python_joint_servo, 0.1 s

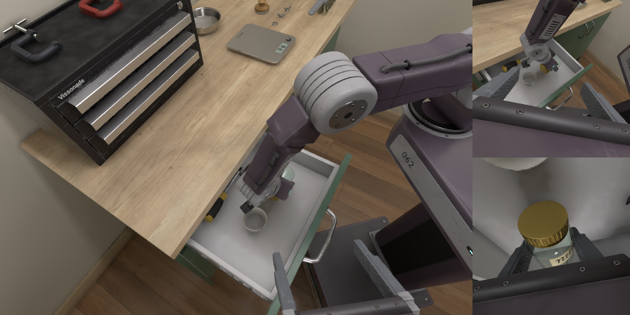R joints -5 75 85 -27 51 163, 360 -253 802, -40 -39 -83, 71 -71 0, 65. L joints 7 31 104 54 72 49, 413 28 1114, -9 -78 -62, -100 9 3, 110. Torso joints 736. Camera 523 79 1517, -6 -53 -85, -97 21 -6
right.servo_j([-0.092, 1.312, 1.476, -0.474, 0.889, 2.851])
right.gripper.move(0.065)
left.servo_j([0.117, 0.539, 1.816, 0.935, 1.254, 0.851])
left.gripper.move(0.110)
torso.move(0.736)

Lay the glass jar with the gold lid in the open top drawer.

right.servo_j([-0.092, 1.348, 1.441, -0.475, 0.888, 2.852])
right.gripper.move(0.055)
